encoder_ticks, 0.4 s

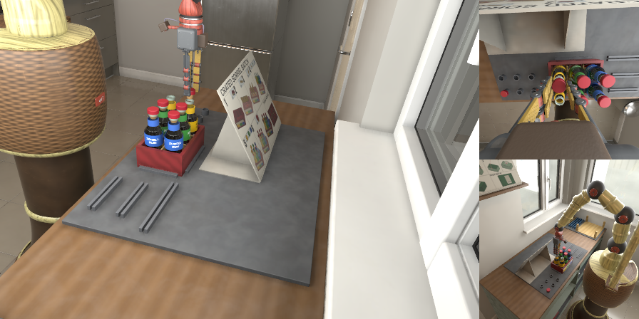R joints 0 6 45 101 1 28 5, 491 2 227, 0 1 -100, -10 -100 -1, 31. Torso joints 408. Base. Camera 747 -1034 649, -7 84 -53, 99 14 9
2049,2118,2555,3199,2058,2363,2101,31,408,0,0,2048

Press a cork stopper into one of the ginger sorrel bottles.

2049,2129,2562,3194,2058,2350,2100,0,408,0,0,2048
